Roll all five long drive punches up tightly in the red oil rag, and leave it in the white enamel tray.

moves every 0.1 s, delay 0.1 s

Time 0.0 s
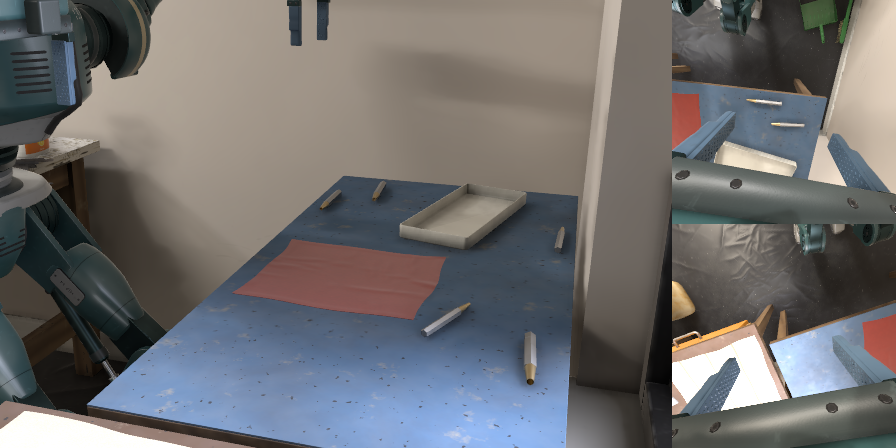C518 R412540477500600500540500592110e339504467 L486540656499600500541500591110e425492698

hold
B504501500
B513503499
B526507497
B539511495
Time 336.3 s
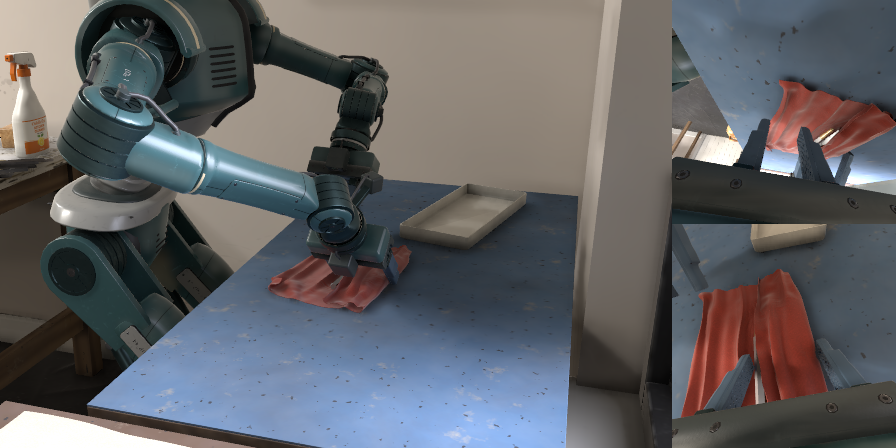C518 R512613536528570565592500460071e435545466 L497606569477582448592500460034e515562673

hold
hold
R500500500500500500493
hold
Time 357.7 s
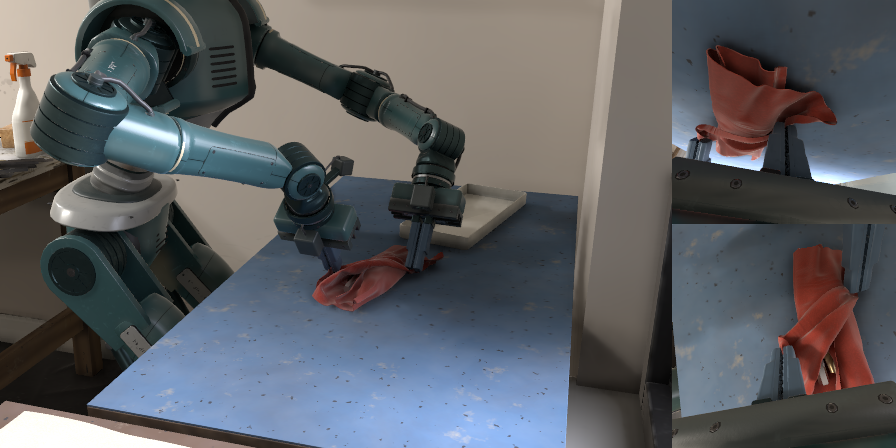C518 R499609537524582553591500459002e429541465 L529614541477582448592500460002e515563640

R512480480
R517484474
R521491472
R522497473
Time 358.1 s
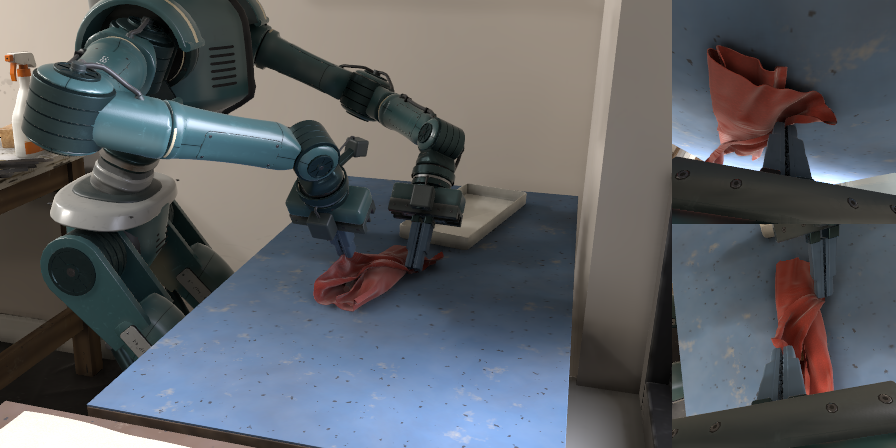C518 R505601528523582553591500460002e426538465 L529614541477582448592500460002e515563640

R522505475 L500499502
R521510478 L501497503
R518515481 L502496504
R515517484 L503497504
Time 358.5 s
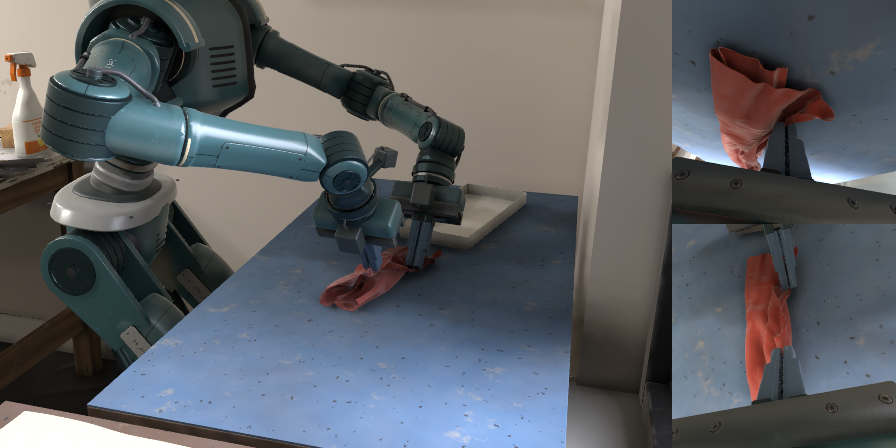C518 R514603518523581553592500460002e431540465 L529613542477582448592500460002e515563641

R512518488499500500500 L503497505
R509517491 L503497504
R505511495
L500500501
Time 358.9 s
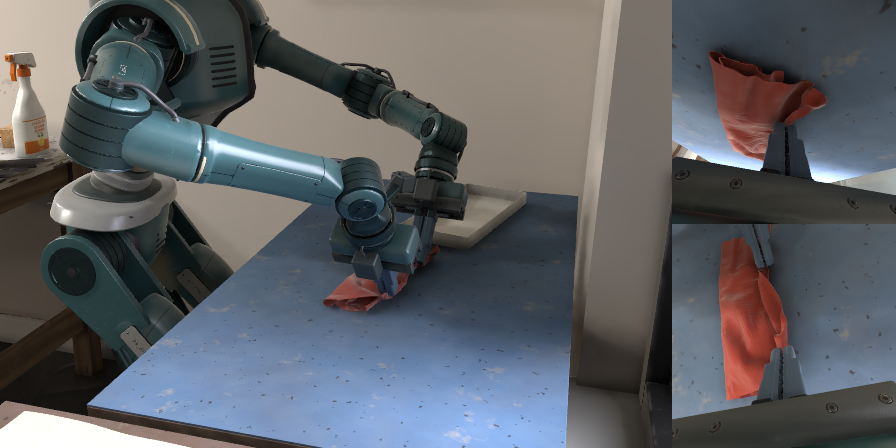C518 R518610513523582553592500460002e436543466 L530612543477582448592500460002e515563643

hold
hold
hold
R501503497 L501502501
R501506495 L502504501
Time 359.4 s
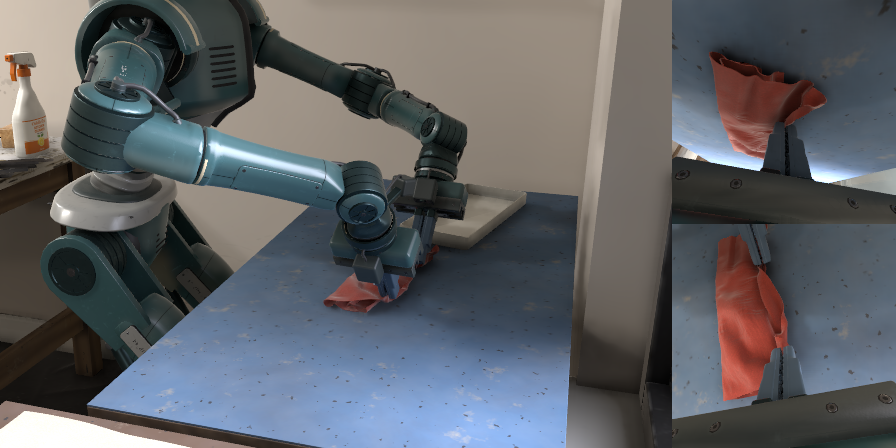C518 R519611513523582553592500460002e436543466 L530612544477582448592500460002e516563643

R501507495 L502505501
R501506496500500500512 L501505501
R501503498 L501503501
R500499499500500500512
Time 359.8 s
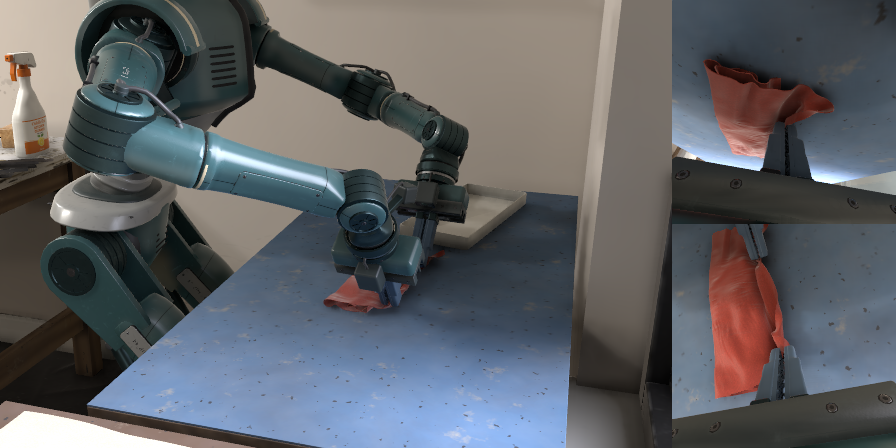C518 R519613511523582553592500460008e437544466 L531613544477582448591500460002e515563643

R499490500
R498482501500500500540
R496479508501500500540
R494480517502500499540
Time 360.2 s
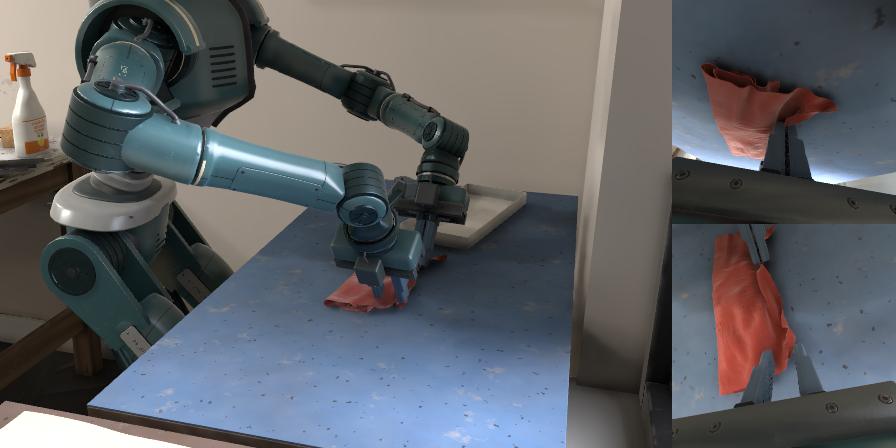C518 R519609511523582553592500460028e435543466 L531614544477582448592500460002e515564643

R493484526503500498540
R493488531504500498500
R494496533504500499500
R496503532503500499500
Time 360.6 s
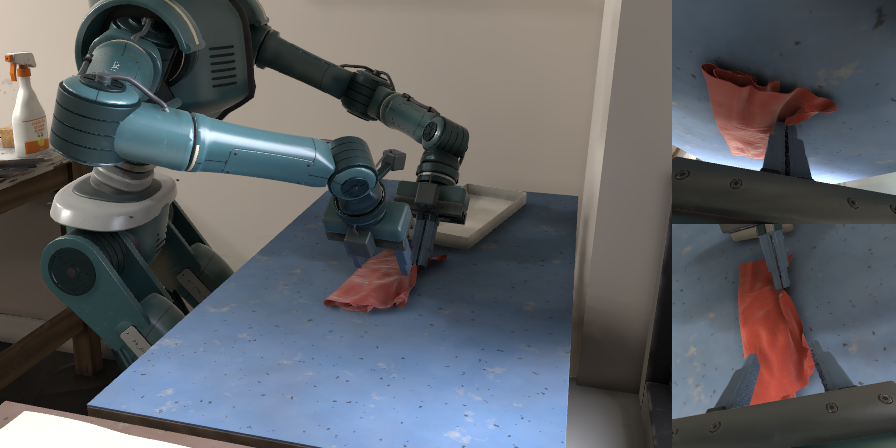C518 R516602521525579556592499460064e433541466 L531614544477582448592500460002e515564643

R497507529502500499500e509502501
R497507525502500499500
R499504514
R499502505
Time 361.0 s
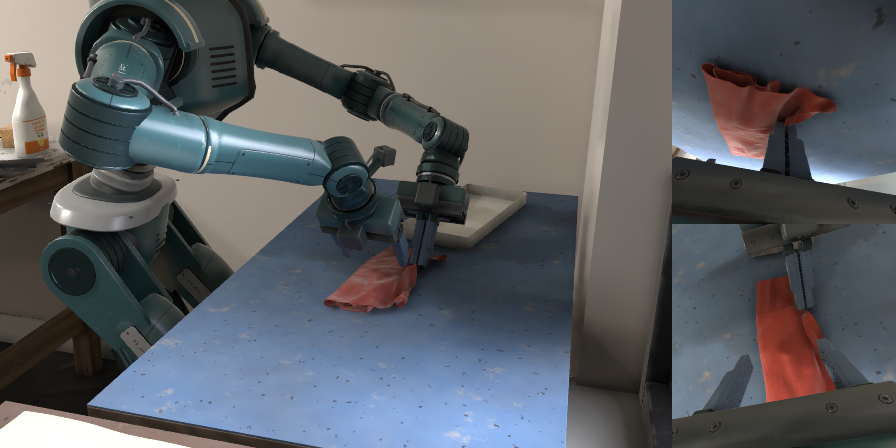C518 R515604533526577558591499459077e436542466 L531614544477582448592500460002e515564643

hold
hold
R500511500
R501522501
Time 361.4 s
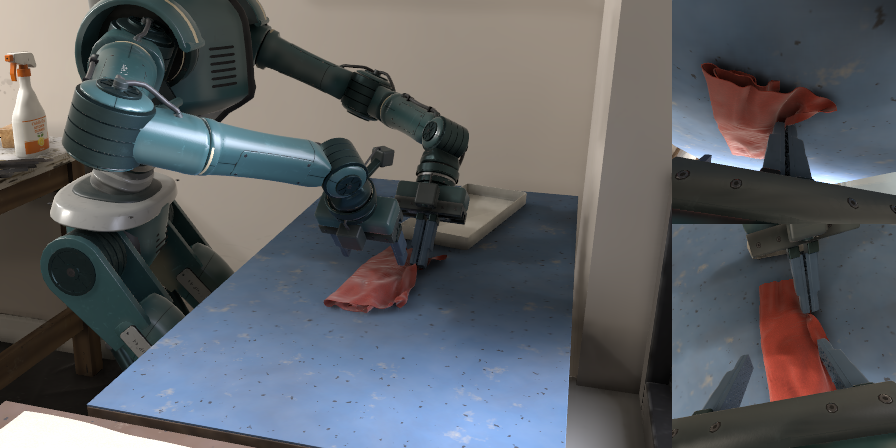C518 R514605534526576559591500460077e436543466 L531614544477582448592500460002e515564643

R501522501
R500514501500500500494
R500507499
R500503500500500500493
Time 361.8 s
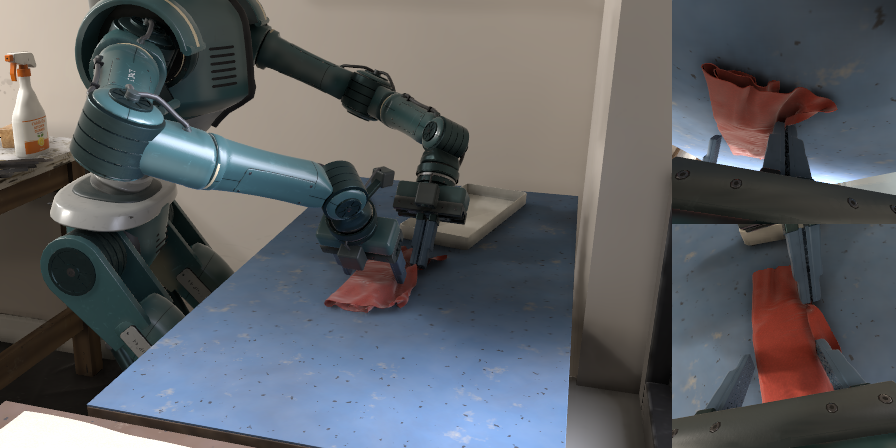C518 R515613535526576559591500459072e438545467 L531614544477582448592500460002e515564643

R501501500
R501501500500500501490
R501501499500500501490
R501501499500500500490
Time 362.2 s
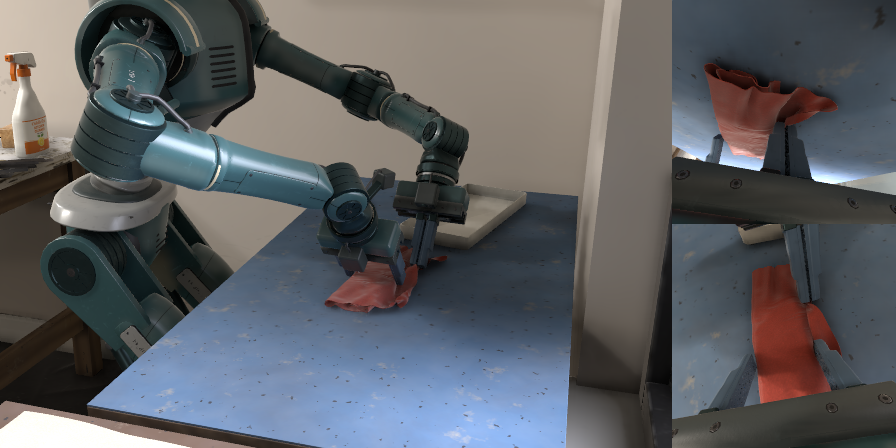C518 R515613535526576559591500459070e439545467 L531614544477582448592500460002e515564643

hold
hold
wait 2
R502501499
hold
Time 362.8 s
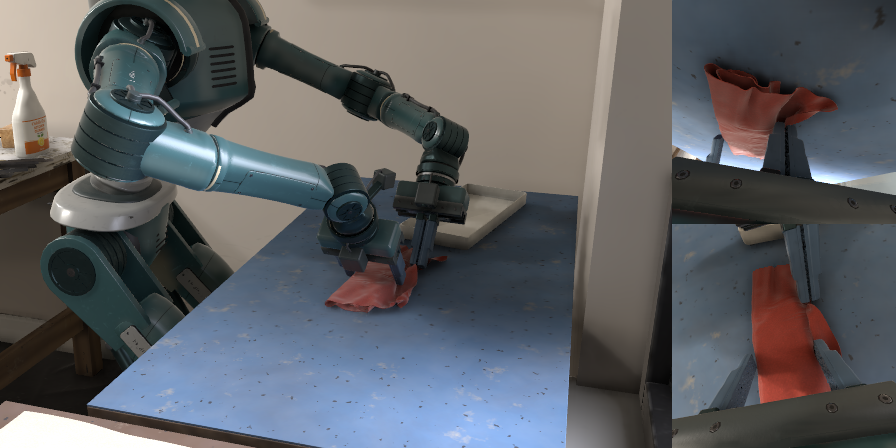C518 R515613535526576559592500460069e439545467 L531614544477582448592500460002e515564643

hold
R501502499
R501503499499500499500
R501503499499500498500
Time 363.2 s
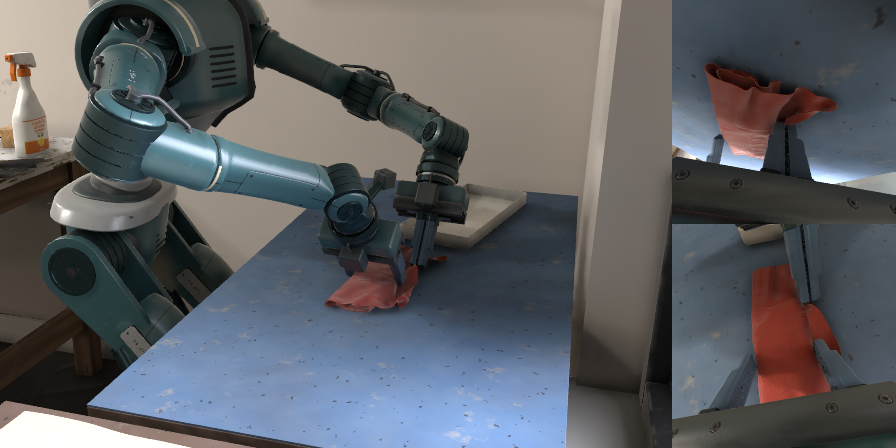C518 R515613535526576559592500460069e439546467 L531614544477582448592500460002e515564643

hold
R501504499
R502505499498501498500
hold
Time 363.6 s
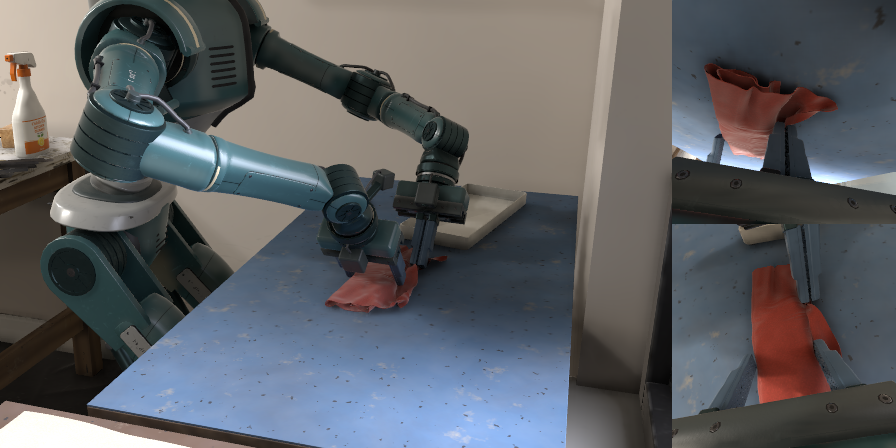C518 R515613535527576559592498460069e439546467 L531614544477582448592500460002e515564643

R501504499499500499490
R501502500500500499494
hold
hold
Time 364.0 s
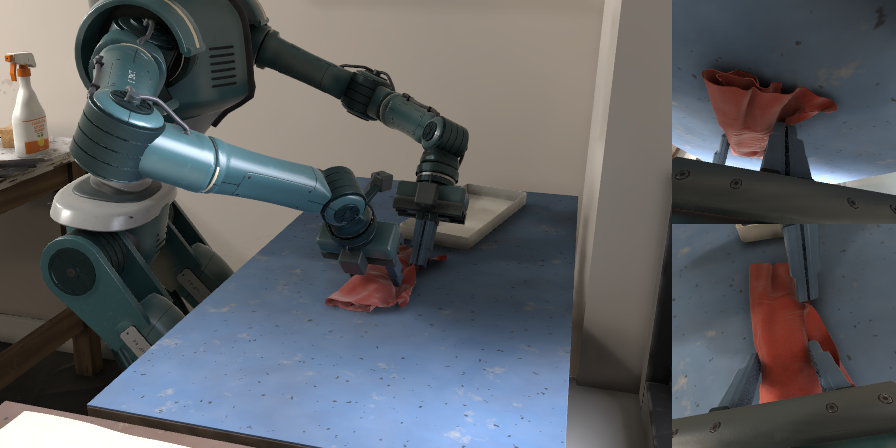C518 R516614534529576558591496460056e438546467 L531614544477582448592500460002e515564643

hold
hold
R500500500499500499504
R500499500498500497500
R500499501498500497500
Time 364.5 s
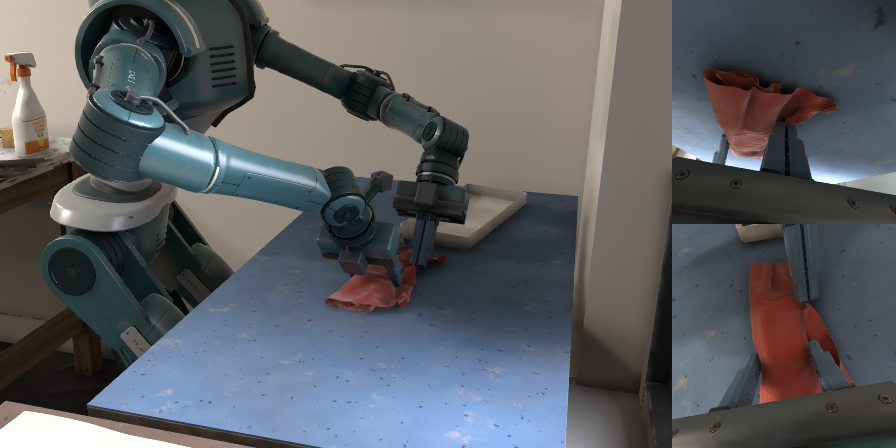C518 R516614534529576558591496460058e438546467 L531614544477582448592500460002e515564643

R500499501499500497500
R500499500
hold
hold
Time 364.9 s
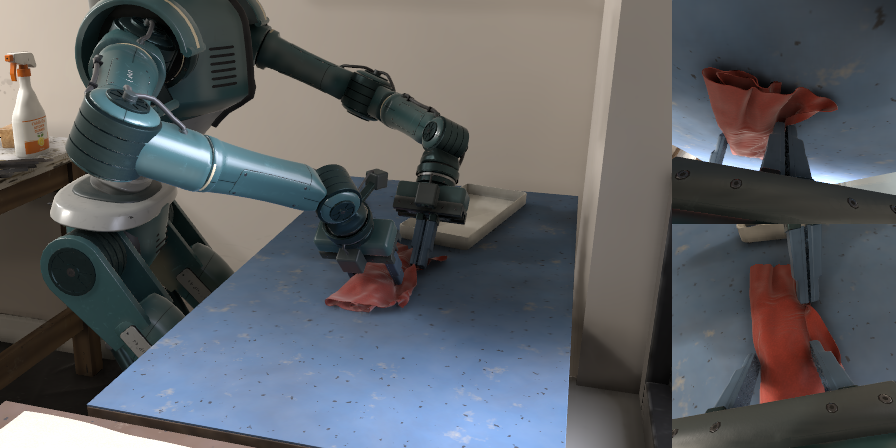C518 R515613534532576557591492460060e437545467 L531614544477582448592500460002e515564643

R500500500500500500490
R500500500499500500490
hold
R500500500500500500500
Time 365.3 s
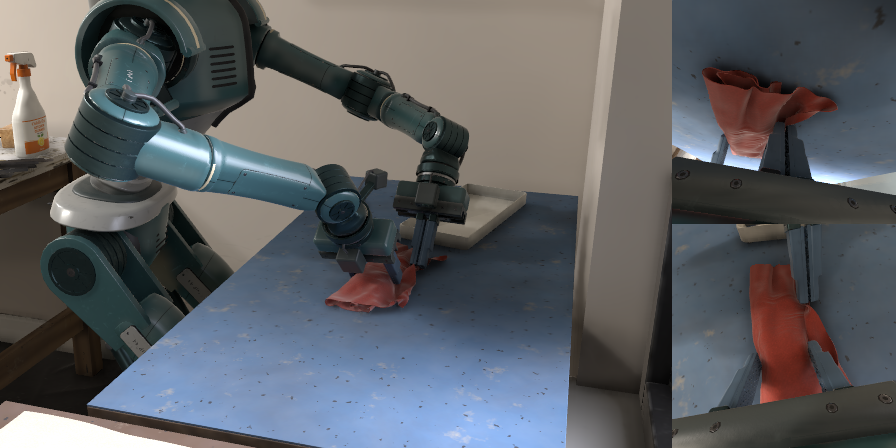C518 R516613534532576556591491460056e437545467 L531614544477582448592500460002e515564643

R500500500501500500490
R500501500501500502490
R500502500501500504500
R501501500502500504500
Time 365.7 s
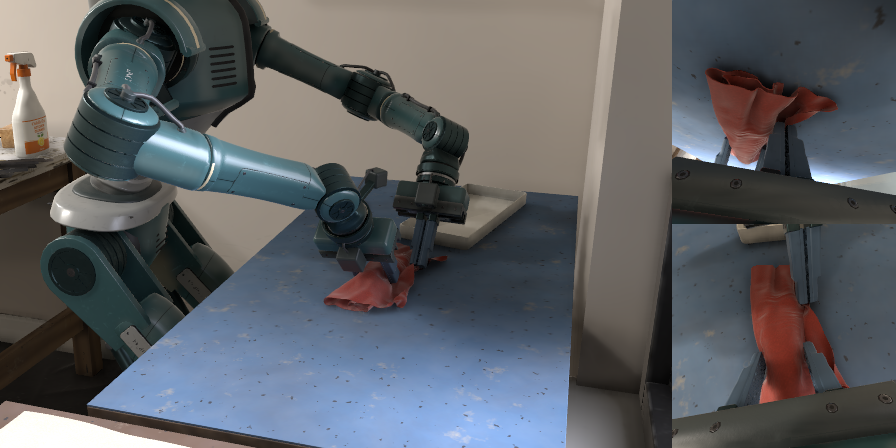C518 R516613534532576557591492460046e437545467 L531614544477582448592500460002e515564643

R501500500502500504500
R502500500502500505500
R502500499502500505497
R503500499502500504500
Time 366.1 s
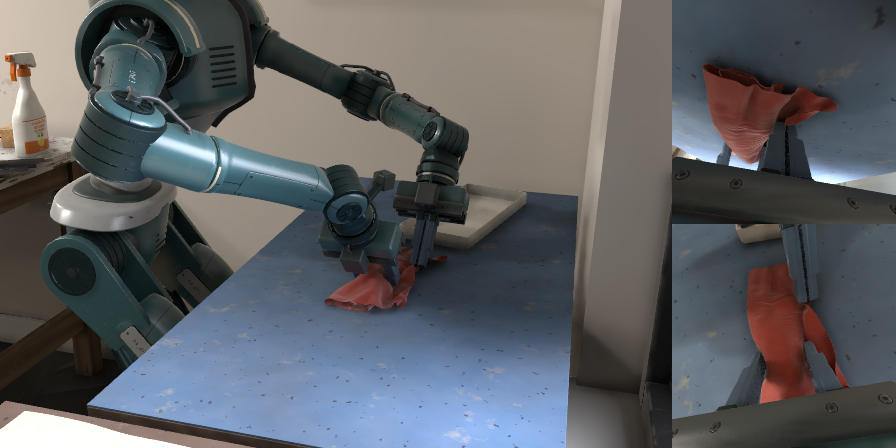C518 R516613534527576559592499460046e439546467 L531614544477582448592500460002e515564643

R502500499502500504500
hold
hold
hold
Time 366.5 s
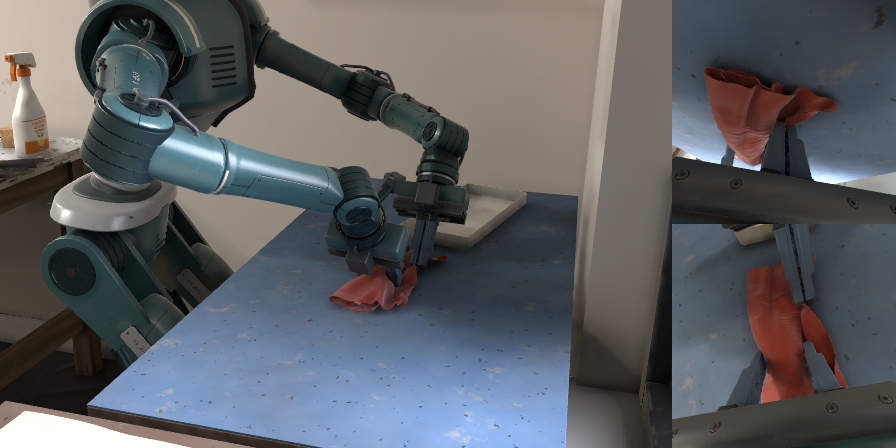C518 R517613534522576561591505460044e441547468 L531614544477582448592500460002e515564643

hold
R501500500499500499500 L502500498
R501500500498500497500 L504500497
R500499500498500495500 L506500495
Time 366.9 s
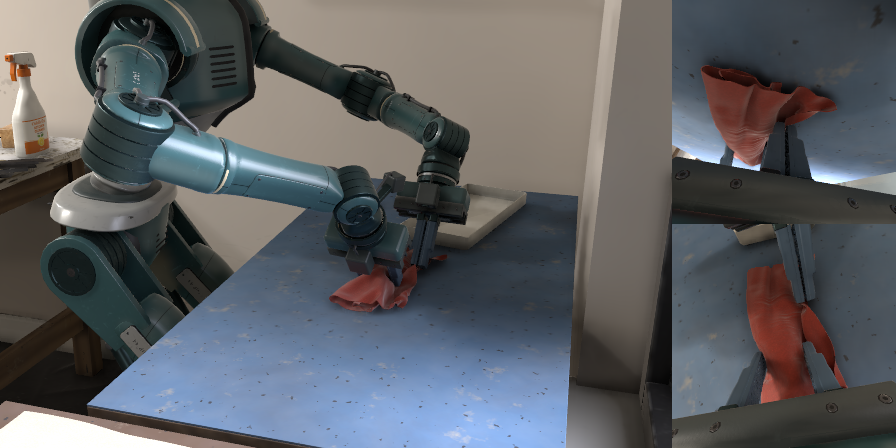C518 R517613534523577560592504460044e441546468 L531614544477582448592500460002e515563643

R500499500499500496500 L506500495
R500500500499500498500 L506500495
L506500495
L504500497
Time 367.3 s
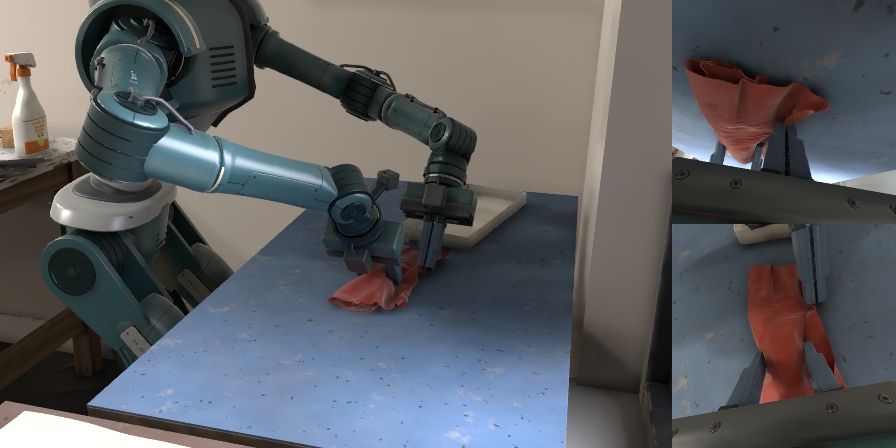C518 R517613534527577559592498460044e440546467 L534614542477582448591500459002e515563639

L502500499
hold
hold
L503500498
L505501496
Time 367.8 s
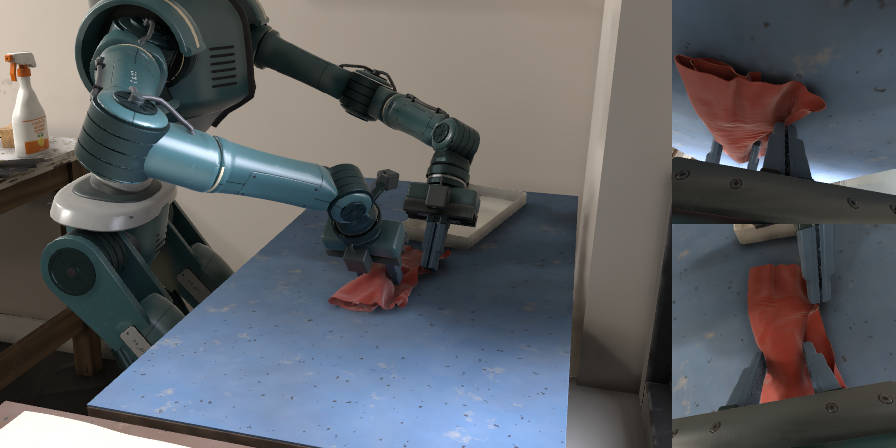C518 R517613534527577559592498460044e440546467 L535614541477582448591500460002e514563638

L507501495
L507500496
L507500496
L507500497
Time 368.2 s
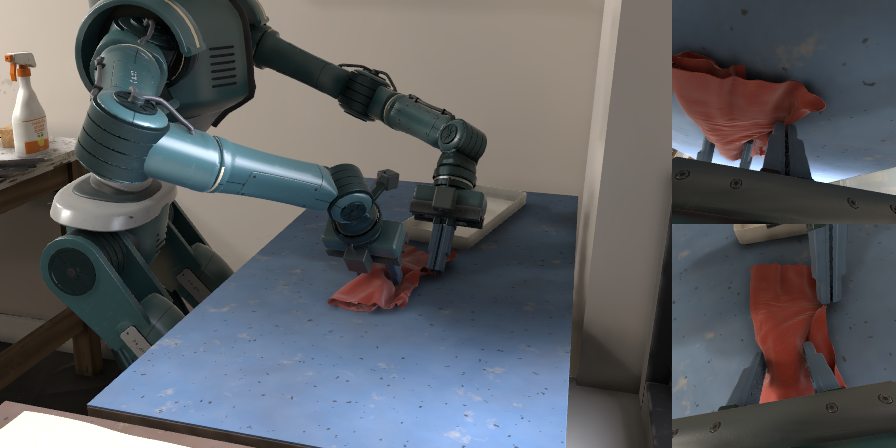C518 R517613534527576559592498460044e440546467 L537614539476582448591501459002e514562634

hold
R500500500500500500496
R499500500500500500509
R499500500500500500510
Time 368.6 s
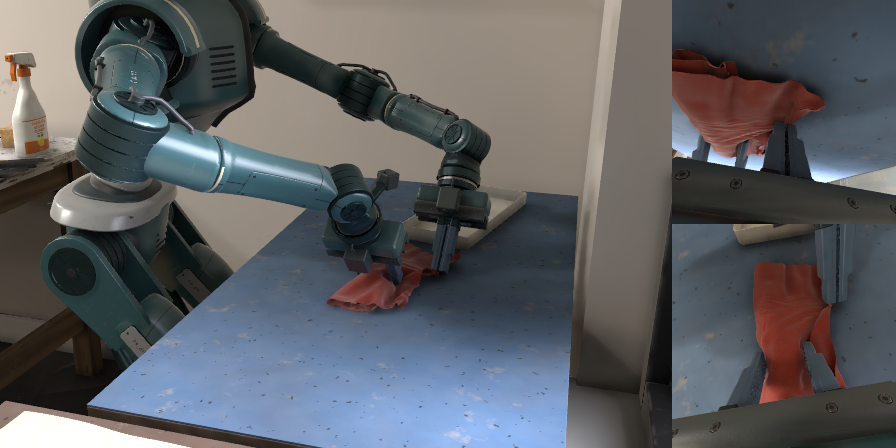C518 R517613534527576559592498460044e440546467 L538614538476582448591500459002e513561632

hold
R500500500500500500490
hold
hold
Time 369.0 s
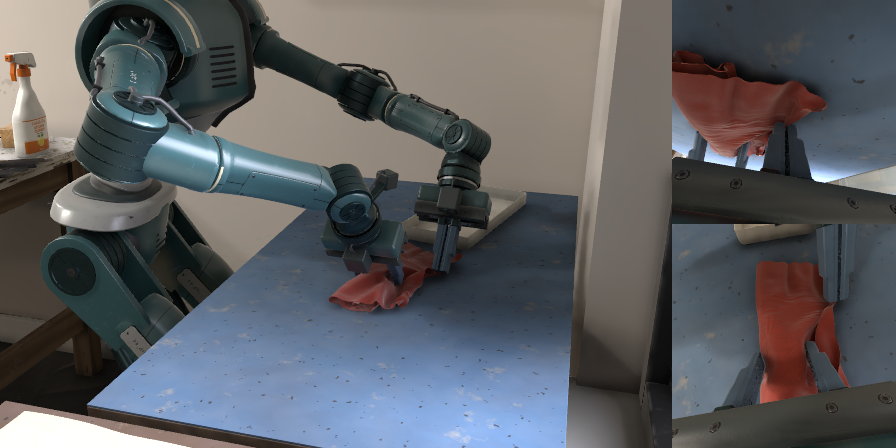C518 R517613534527576559592498460046e439546467 L539614539477582448591500460002e513561632

R500500500
hold
hold
R500500500500500500490
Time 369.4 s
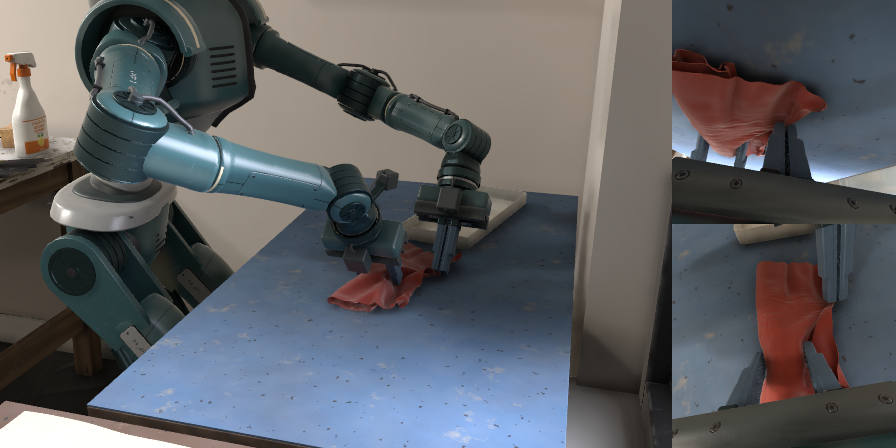C518 R517613534527576559592498460045e439546467 L539614539477582448591500460002e513561632

R500501500500500501500 L500501500500500500511
hold
L500499500500500500514
L498491502e505493505
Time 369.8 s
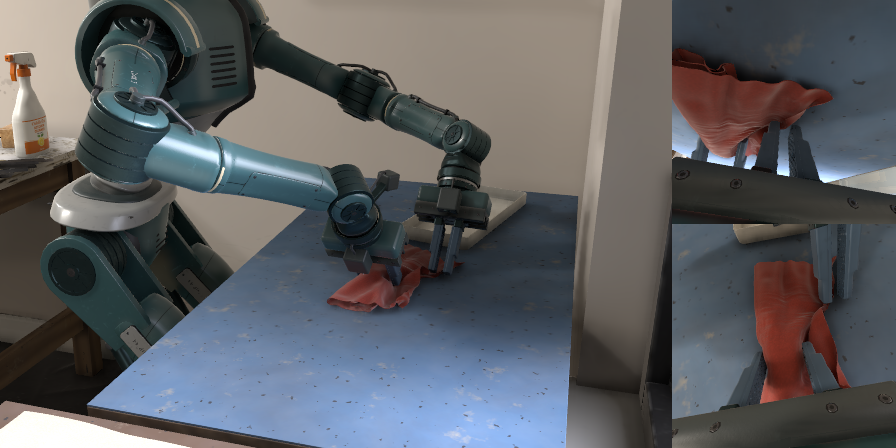C518 R517613534527577559592499460043e440546467 L539614539477582448591500460017e513562632

L495481504501500499538
L485477504503500498500
L475480504506501498500
L468485503508501498500
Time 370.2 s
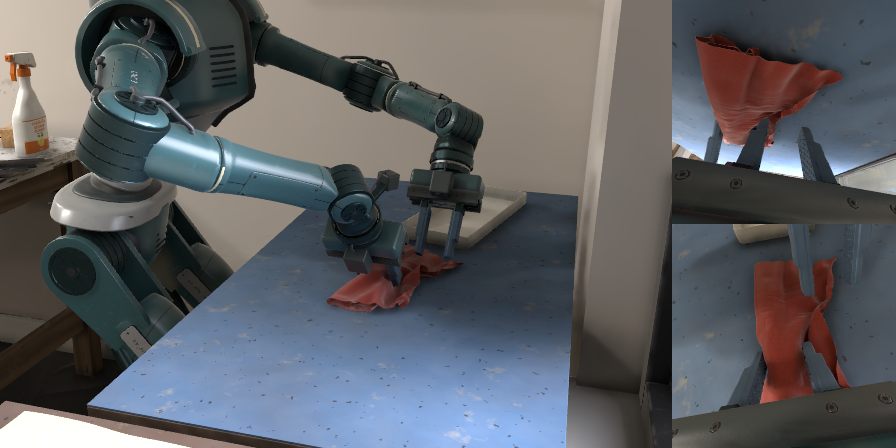C518 R517613534527577559592499460043e440546467 L534607540478584450591500460040e516558636

L467491503508500497500
L467498502508500497500
L472503502507500497500
L483504501505501498500
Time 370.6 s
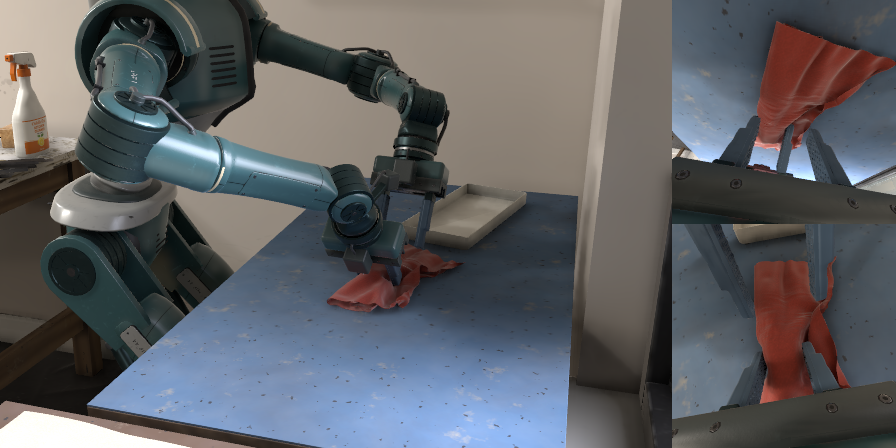C518 R517613534527577559592499460043e440546467 L521604541483590460592500460056e517554638

hold
hold
hold
L500509499
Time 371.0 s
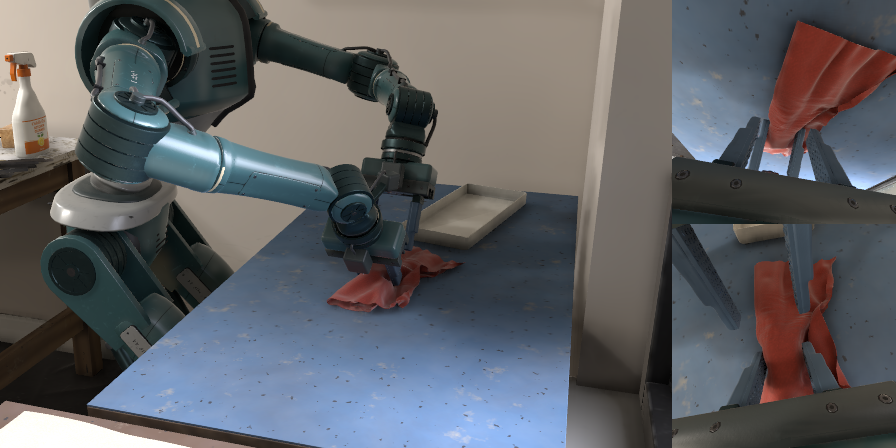C518 R517613534527577559592499460043e440546467 L519605541484592463591500459056e517553637

L500517499
L500519500e498506499
L500515500
L501513500
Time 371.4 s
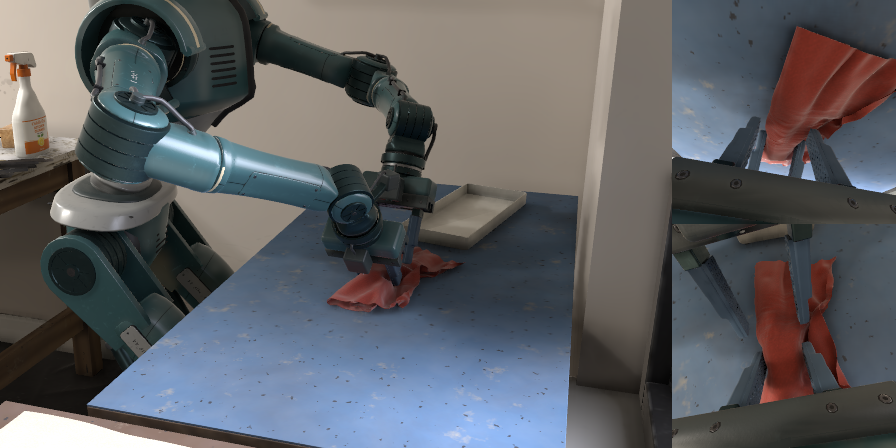C518 R517613534527577559592499460043e440546467 L519611541483592463591500459056e516555636

L501512500500500500494
L501508500
L501503500500499500488
L501501500
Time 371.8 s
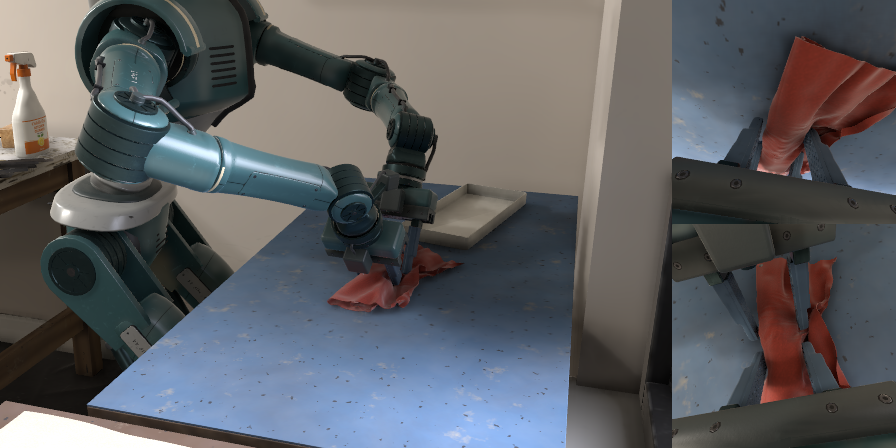C518 R517613534526577559592499460043e440546467 L519614541484591463591500459047e516557636

R501500499500501500490 L500501500500500501497
L500501500500500501490
hold
L500500500
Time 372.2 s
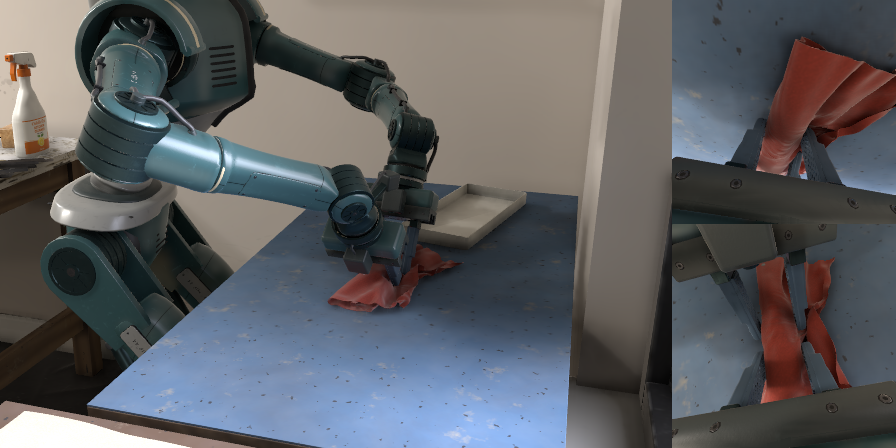C518 R517613534526577559592499460041e440546467 L519615541483591463591500459042e516558636

R500500500500500500504
hold
hold
hold
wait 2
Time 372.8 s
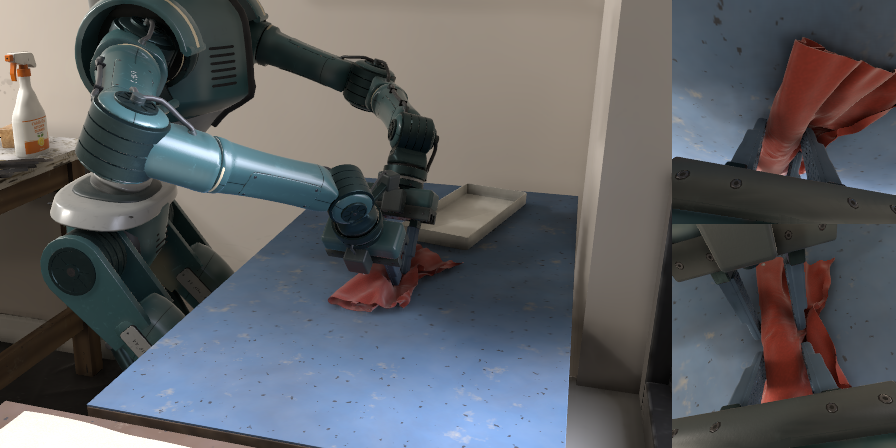C518 R517613534526577559592499460041e440546467 L519615541483591463591500459042e516558636

hold
hold
R500500500500500500490 L500501500500500500490
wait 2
R500499500 L501500500
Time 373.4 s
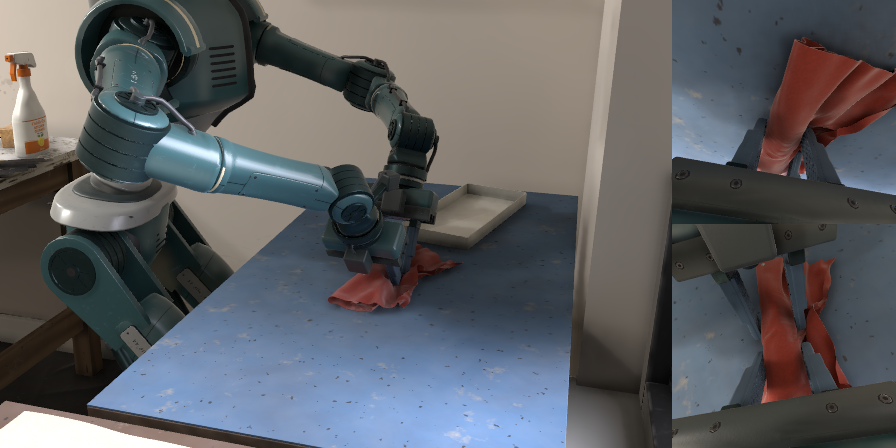C518 R517613534526577559592500460041e440546467 L519615541483591463591500459041e516558636

R500498500 L500499500
R500497500 L500497500
R500495500 L500496500
R500495499500500500490 L500496501501500500490
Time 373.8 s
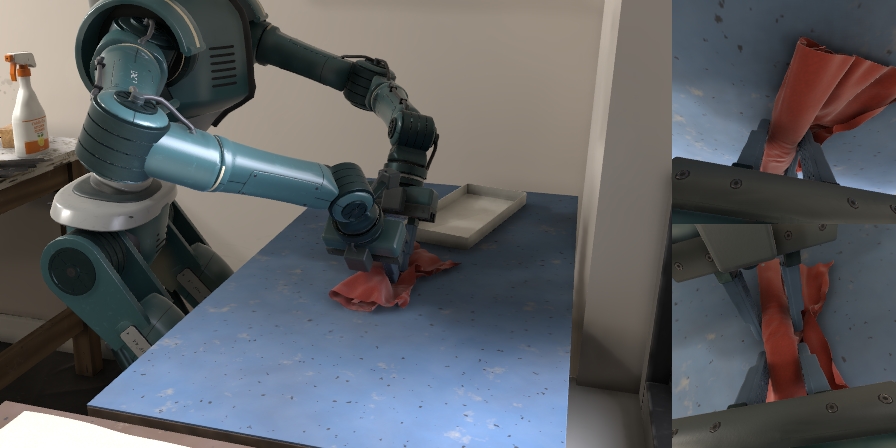C518 R517612534526576559592499460031e440546467 L519613541483591462591500459033e516557636

R500495500500500500490 L500495500501500500490
R500494500500500500490 L500494499500500500490
R500494500500500500490 L500495500500500500490
R500497500500500500490 L500497500500500500490
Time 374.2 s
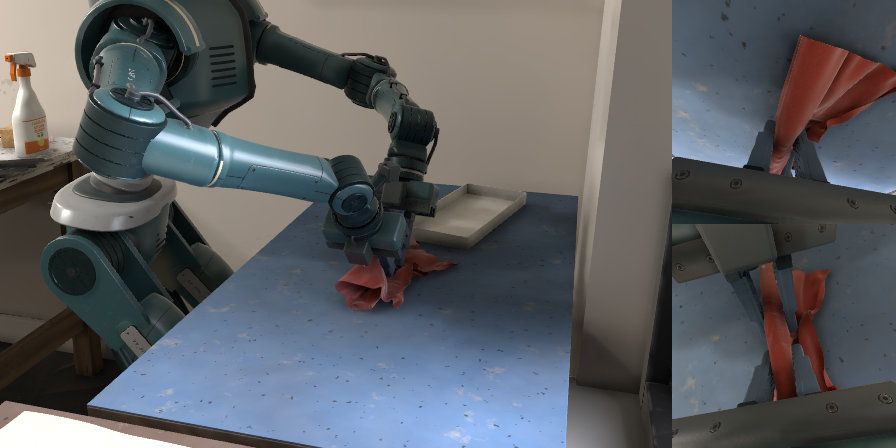C518 R517610534526577559592499460018e439545467 L519611541483591463591500459019e516556636

R500499500500500500491 L500499500500500500491
R500499500500500500491 L500499500500500500491
R500499500500500500491 L500499500500500500491
hold
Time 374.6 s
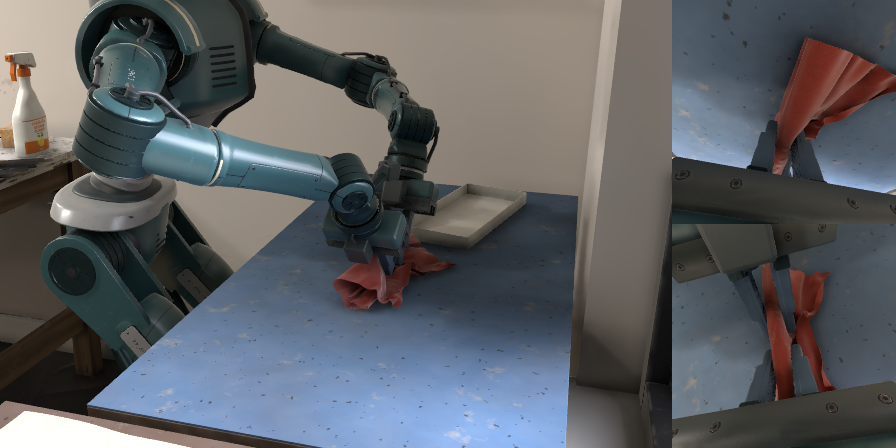C518 R517610534526577559592499460018e439545467 L519611541483591463591500459018e516556636

hold
hold
R500500500
hold
hold
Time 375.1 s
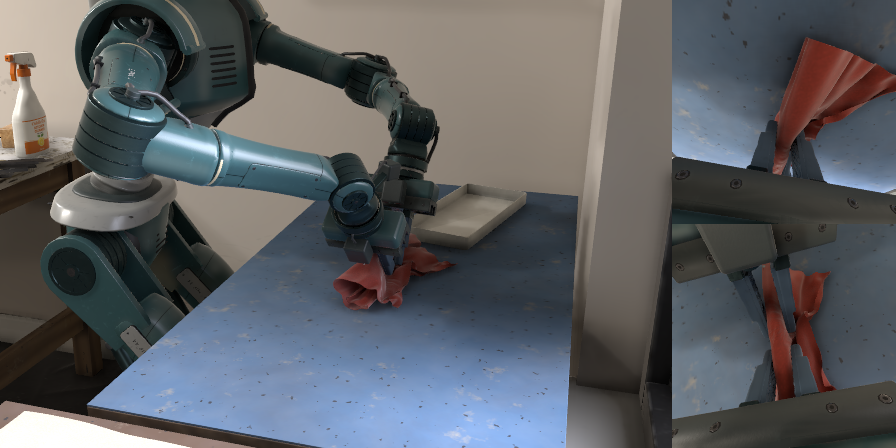C518 R517610534526577559592499460018e439545467 L519611541483591463591500459018e516556636

hold
R500499500
R500497500 L500497500
R500494500 L500494500
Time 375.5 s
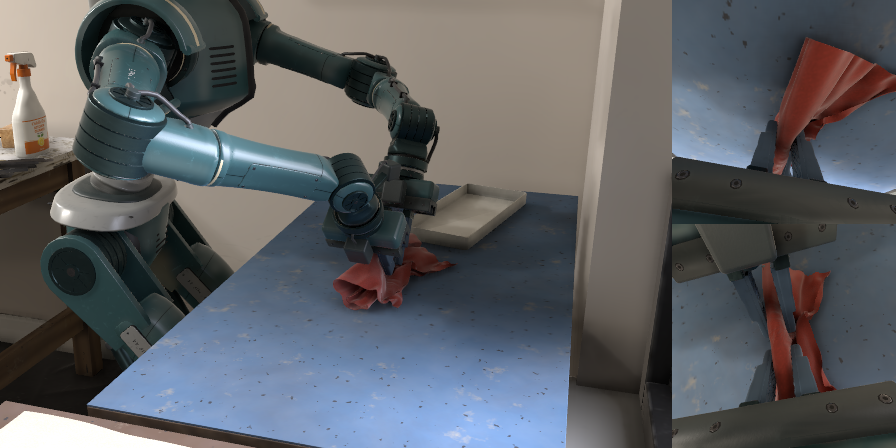C518 R517609534526577559592499460018e439545467 L519611541483592463591500459018e516556636

R500492500 L500491500
R500490500 L500490500
R500488500 L500488500
R500486500 L499486500
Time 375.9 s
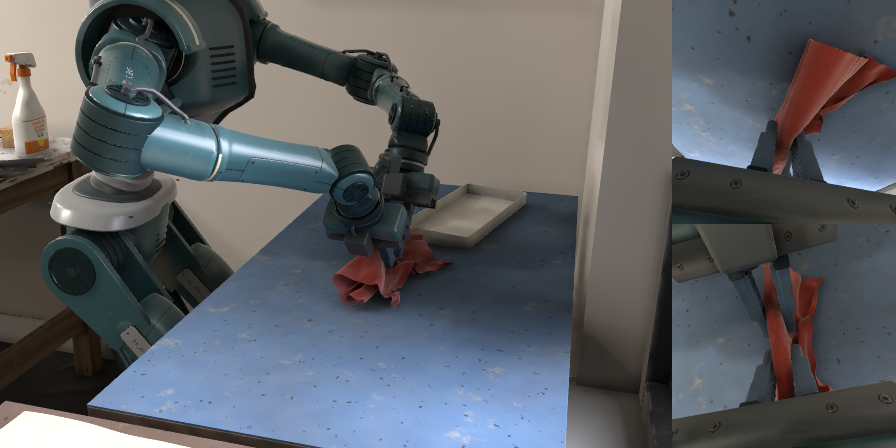C518 R517606534526577559592499460018e438544467 L519608541483592463591500459018e517555636

R500485500 L499485500
R500484500 L500484500
R501484500 L500483500
R500484500 L500484500
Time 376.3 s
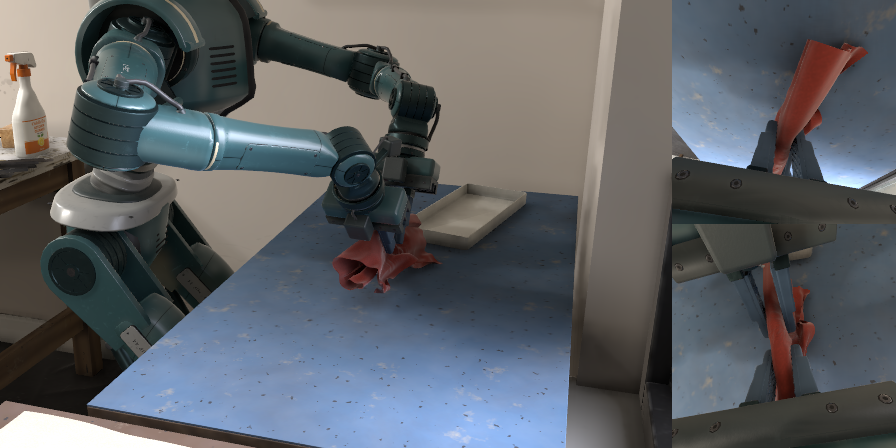C518 R517600534526577559592499460018e437542466 L519601541484592463591500459018e517552636

R500486500 L500486500
R500488500 L500488500
L500493500e501494501
Le501495501
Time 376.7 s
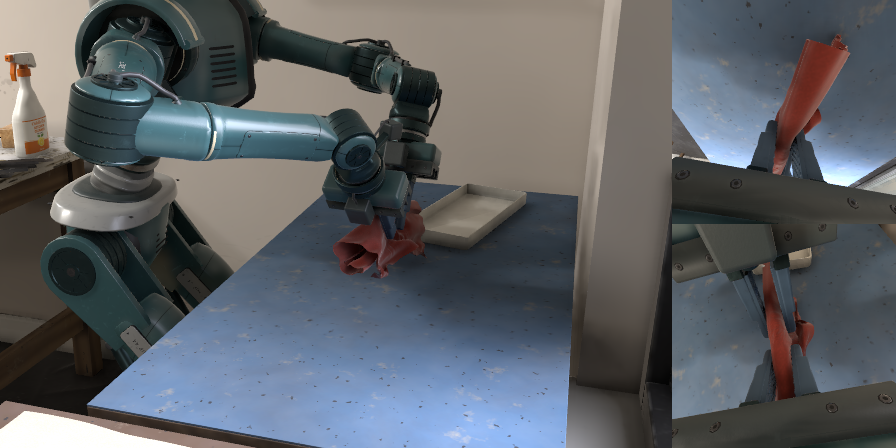C518 R517595534526577559592499460018e437541466 L519596541484592463591500459018e518549636

hold
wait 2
R500499500
hold
hold
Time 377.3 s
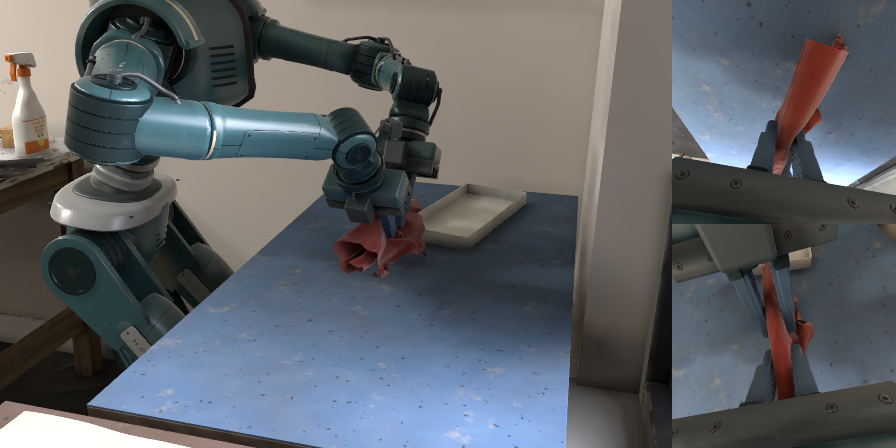C518 R517595534526577559592499460018e437541466 L519596541484592463591500459018e518548636

R503492508 L503492508
R507486516 L506485516
R511483523500501499500 L510483523
R512485527e522500504 L512486527
